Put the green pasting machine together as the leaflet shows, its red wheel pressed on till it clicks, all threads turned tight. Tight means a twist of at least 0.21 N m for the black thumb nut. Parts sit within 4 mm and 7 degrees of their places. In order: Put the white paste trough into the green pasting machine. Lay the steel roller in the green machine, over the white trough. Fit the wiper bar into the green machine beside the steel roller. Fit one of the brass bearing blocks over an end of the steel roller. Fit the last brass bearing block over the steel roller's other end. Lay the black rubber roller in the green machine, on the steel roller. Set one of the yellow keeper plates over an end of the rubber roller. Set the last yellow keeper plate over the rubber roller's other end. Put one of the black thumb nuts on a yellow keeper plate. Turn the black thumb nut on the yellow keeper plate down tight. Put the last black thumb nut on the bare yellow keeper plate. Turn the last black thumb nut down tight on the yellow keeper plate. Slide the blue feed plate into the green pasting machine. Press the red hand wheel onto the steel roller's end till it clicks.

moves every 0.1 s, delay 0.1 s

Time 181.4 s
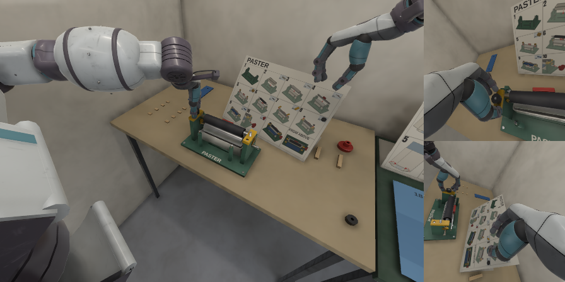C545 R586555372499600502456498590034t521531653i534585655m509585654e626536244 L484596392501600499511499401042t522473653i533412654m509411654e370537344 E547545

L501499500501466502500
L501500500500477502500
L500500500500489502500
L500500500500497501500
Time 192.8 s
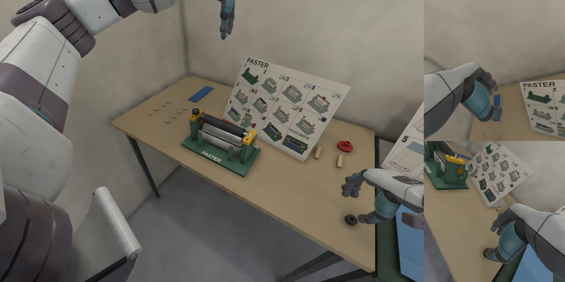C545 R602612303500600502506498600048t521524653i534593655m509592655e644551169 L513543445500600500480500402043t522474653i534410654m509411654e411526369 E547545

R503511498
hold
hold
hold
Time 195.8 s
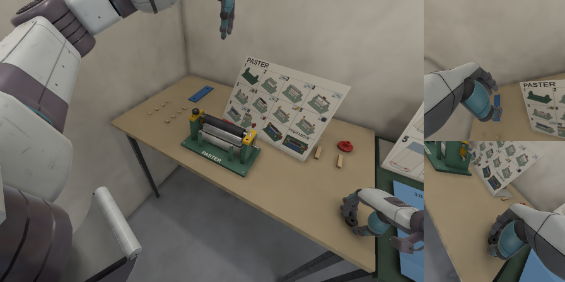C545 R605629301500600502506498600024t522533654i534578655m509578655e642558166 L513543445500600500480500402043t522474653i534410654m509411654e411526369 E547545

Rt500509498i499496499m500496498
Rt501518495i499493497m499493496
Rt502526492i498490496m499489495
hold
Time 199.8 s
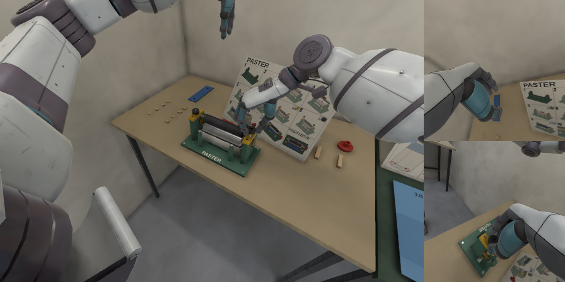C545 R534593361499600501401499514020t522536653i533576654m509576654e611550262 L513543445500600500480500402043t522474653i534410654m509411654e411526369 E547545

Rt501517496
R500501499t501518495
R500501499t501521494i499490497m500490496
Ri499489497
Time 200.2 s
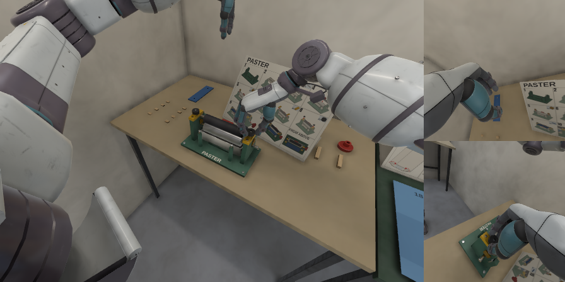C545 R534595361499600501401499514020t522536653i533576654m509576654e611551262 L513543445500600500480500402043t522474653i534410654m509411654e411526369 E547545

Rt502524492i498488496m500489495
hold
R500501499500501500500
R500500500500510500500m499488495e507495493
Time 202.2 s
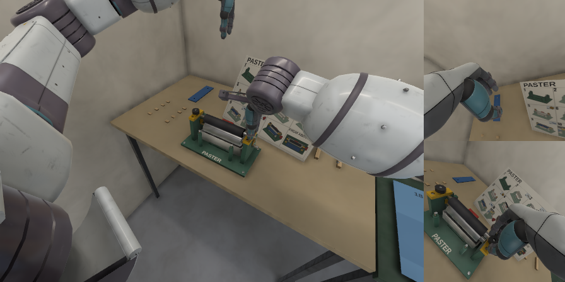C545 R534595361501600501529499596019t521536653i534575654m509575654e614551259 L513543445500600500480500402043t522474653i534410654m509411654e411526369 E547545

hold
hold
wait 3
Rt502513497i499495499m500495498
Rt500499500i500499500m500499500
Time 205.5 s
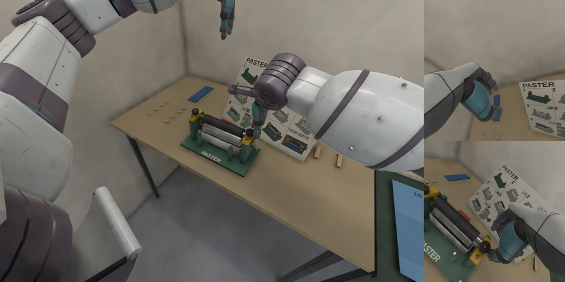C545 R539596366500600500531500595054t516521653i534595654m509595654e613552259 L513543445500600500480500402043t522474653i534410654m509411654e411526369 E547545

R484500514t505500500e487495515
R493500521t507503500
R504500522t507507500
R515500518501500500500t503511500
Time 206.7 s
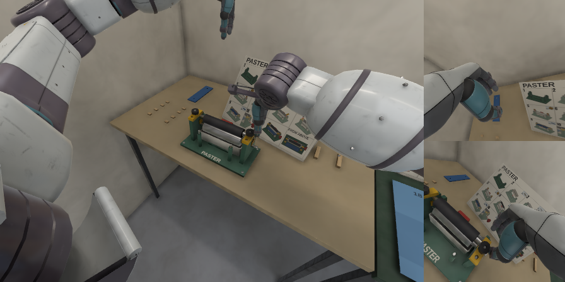C545 R539596366500600500531500595047t515528652i534595654m509595654e614552259 L513543445500600500480500402043t522474653i534410654m509411654e411526369 E547545

R482500514t507494501
R492500521t510500501e486496515
R504500522t509506501e492495509
R516500518t506511500
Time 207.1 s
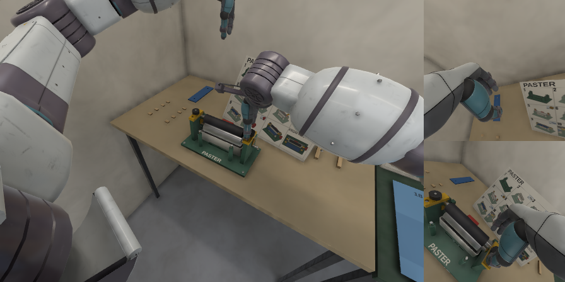C545 R532596370500600500531500595065t518510653i534595654m509595654e609551265 L513543445500600500480500402043t522474653i534410654m509411654e411526369 E547545

R522501508t501514500
R525501496t496512499
R522501486t491510499
R514502478t489501500
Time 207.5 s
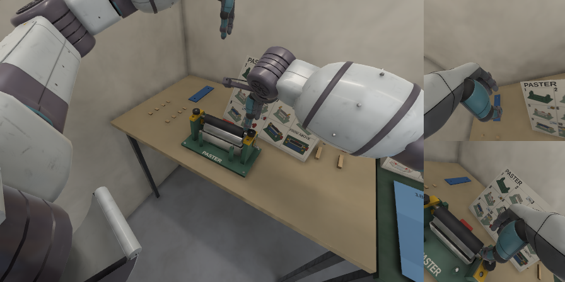C545 R538595374499600500532500595050t535525653i534595654m509595654e610551263 L513543445500600500480500402043t522474653i534410654m509411654e412526369 E547545

R499502477t488493501e510499489
R486502481t491488502
R477500491t495486502
R476500503t500487501
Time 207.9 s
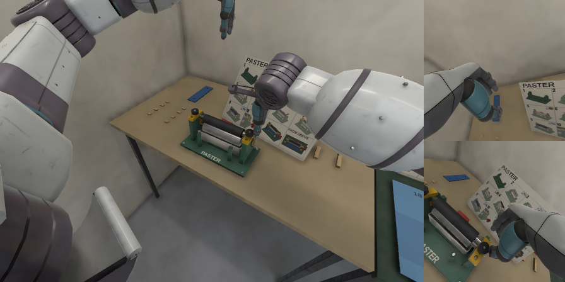C545 R539596366500600500531500595045t516530652i534595654m509595654e613551259 L513543445500600500480500402043t522474653i534410654m509411654e411526369 E547545

R478500508t506492501
R483501505t510499501
R494500494t509503500
R508500480t505504500e513498487
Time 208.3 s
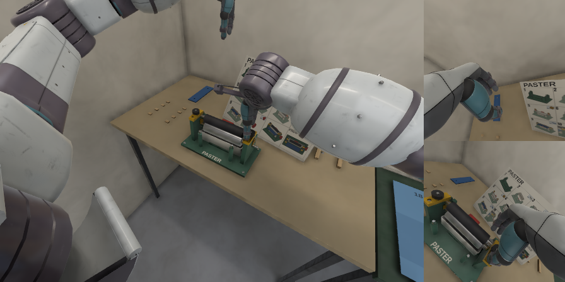C545 R531596367500600500531500595060t517515653i534595654m509595654e609552264 L513543445500600500480500402043t522474653i534410654m509411654e411526369 E547545

R513499477t502504500
R508499487t500503500
hold
hold
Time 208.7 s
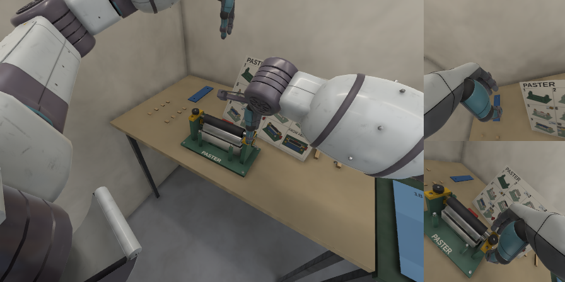C545 R534596360500600501531499595056t522519653i534595654m509595654e614552259 L513543445500600500480500402043t522474653i534410654m509411654e411526369 E547545

hold
hold
hold
hold
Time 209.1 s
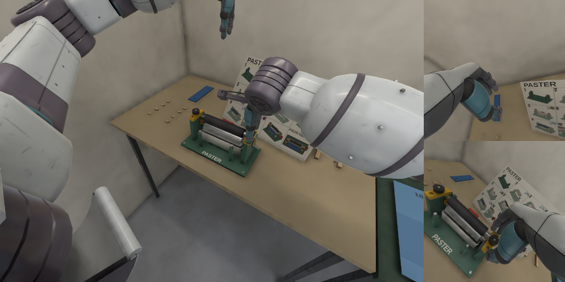C545 R534596360500600500531500595055t522520653i534595654m509595654e614551259 L513543445500600500480500402043t522474653i534410654m509411654e411526369 E547545

R500500500
hold
hold
R515500503
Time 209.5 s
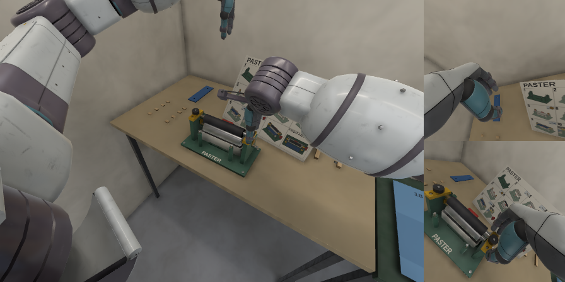C545 R534596360500600500531500595055t522520653i534595654m509595654e614551259 L513543445500600500480500402043t522474653i534410654m509411654e411526369 E547545

R528501508
R530501516e506497493
R521501523500500500500
R505500526
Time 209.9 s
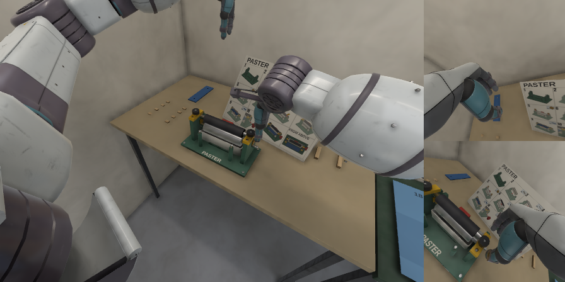C545 R543596364500600500531500595055t521520653i534595654m509595654e616551256 L513543445500600500480500402043t522474653i534410654m509411654e411526369 E547545

R491501523
R488500504
R492499484
R490500477e506499494
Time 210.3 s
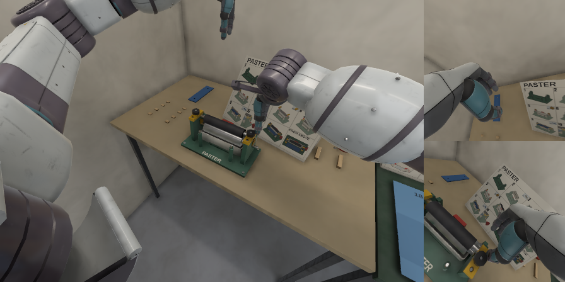C545 R542596371500600499531501595052t519523653i534595654m509595654e613551260 L513544445500600500480500402043t522474653i534410654m509411654e411526368 E547545

R483500482t503495501
R477500494t504494501
R475500506t506496500
R483500517
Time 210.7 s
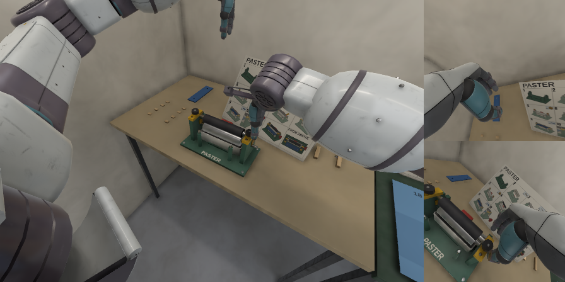C545 R537596366500600500531500595056t517519653i534595654m509595654e613551260 L513543445500600500480500402043t522474653i534410654m509411654e411526369 E547545

R495500522t506504500
R508500520t503506500
R518500514t501508500e501495500
R523500503t497508500
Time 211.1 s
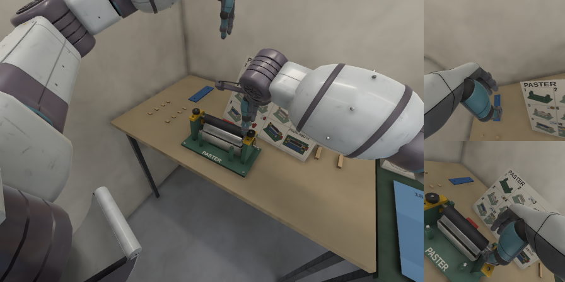C545 R534596373500600500531500595060t526515653i534595654m509595654e608551265 L513543445500600500480500402043t522474653i534410654m509411654e411526369 E547545

R523500492t492507500
R517501481
R506501475t489495500
R492502477t489488501
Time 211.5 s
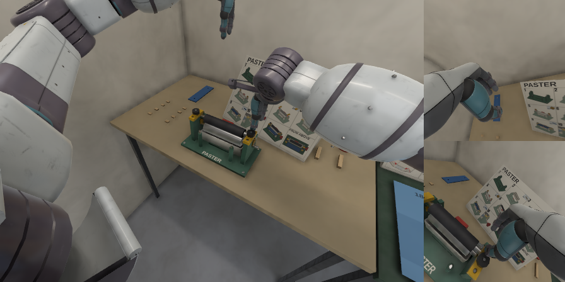C545 R541595371500600500532500595042t528533652i534595654m509595654e612550261 L513543445500600500480500402043t522474653i534410654m509411654e411526368 E547545

R481502484t493484501
R476501496t498485501e491498510
R474501505t504485501e485497516
R478500506t508492501e487498514
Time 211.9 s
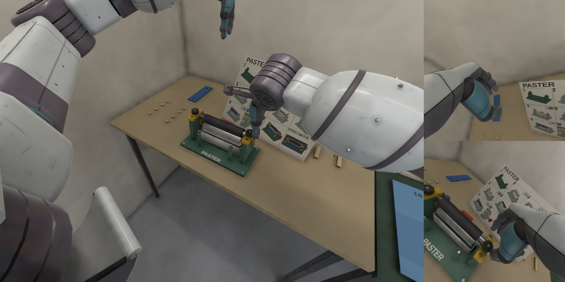C545 R536596366500600500531500595054t511521652i534595654m509595654e612551260 L513543445500600500480500402043t522474653i534410654m509411654e411526369 E547545

R486500499t510500501
R501500486t506504500
R512499477t503506500
R512499481t501506500
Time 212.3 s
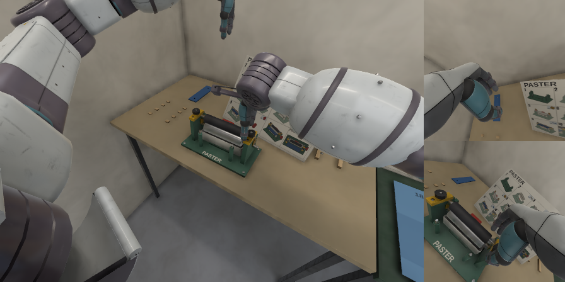C545 R531596364500600500531500595061t521514653i534595654m509595654e611551262 L513543445500600500480500402043t522474653i534410654m509411654e411526368 E547545

Rt500504500
hold
hold
hold
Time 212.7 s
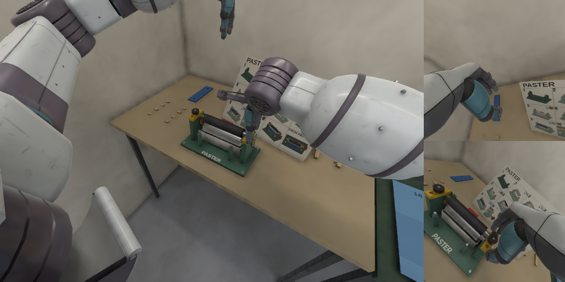C545 R534595360500600500531500595055t522520653i534595654m509595654e614552259 L513543445500600500480500402043t522474653i534410654m509411654e411526369 E547545

hold
hold
hold
R500501500500490500500t500501500i500498500m500498500
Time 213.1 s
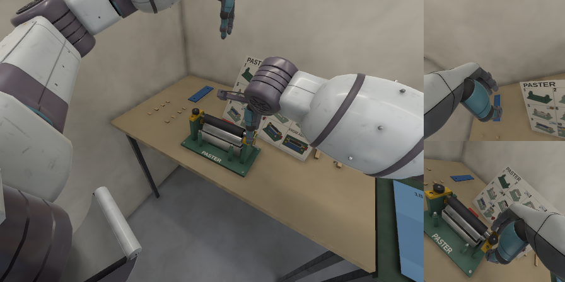C545 R534596360500600500531500595055t522520653i534595654m509595654e614552259 L513543445500600500480500402043t522474653i534410654m509411654e411526369 E547545

R500501500500479500500t500504500i500495500m500495500e511498487
R502501500500468500500
R502501500500459500500t500504500i500495500m500495500e516491482
R502501500500458501500t500504500e514491484
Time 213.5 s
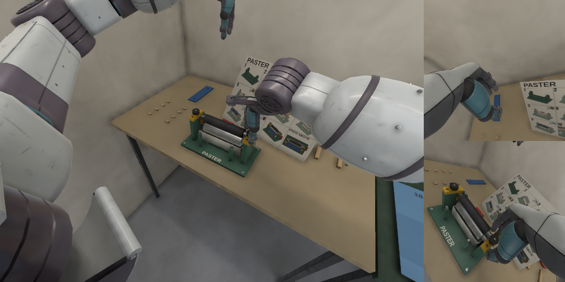C545 R534596360501600500504500600048t522523653i534591654m509591654e618551255 L513543445500600500480500402043t522474653i534410654m509411654e411526369 E547545

R501500501501461502500t500501500i500499500m500499500
R501500500500463502500t500499500
R500501500500463501500t500502500
R500500501500463501500t500507499i499496499m500496499
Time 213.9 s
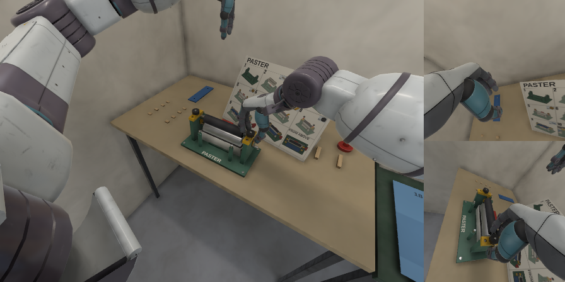C545 R534597360501600500447501585044t522525653i534589654m509589654e621550250 L513543445500600500480500402043t522474653i534410654m509411654e411526369 E547545

R500500501500462501500t500501500i500499500m500499500
R500500501500461501500t500502500i500499500m500499500e483510519
R500500500499463501500t499498501i500502501m500502501e482501521
R499500500499471501500
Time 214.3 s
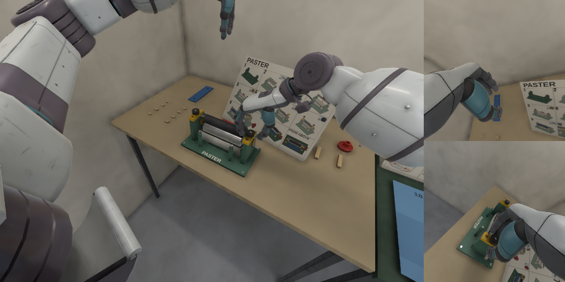C545 R534597360501600501410500544039t522528653i534587654m509587654e616555255 L513543445500600500480500402043t522474653i534410654m509411654e411526369 E547545

R499499501500480500500t500499500i500501500m500501500
R500500500
R500500500499498500500
R500500499499500500500
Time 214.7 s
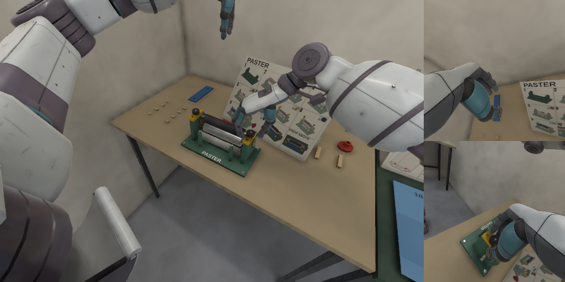C545 R534596360500600501401500514041t521527653i533589655m509589654e611556261 L513543445500600500480500402043t522474653i534410654m509411654e411526369 E547545

R500500500
Re501496500
hold
hold
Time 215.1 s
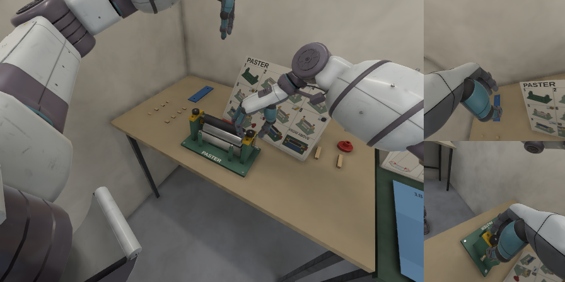C545 R534596360500600500401500514041t521527653i534589654m509589654e611555261 L513543445500600500480500402043t522474653i534410654m509411654e411526369 E547545

hold
R500500501t500503500i500498500m500497500
R500500503t500505500i500495500m500495500
Rt500505500
Rt500504500i500495500m500495500
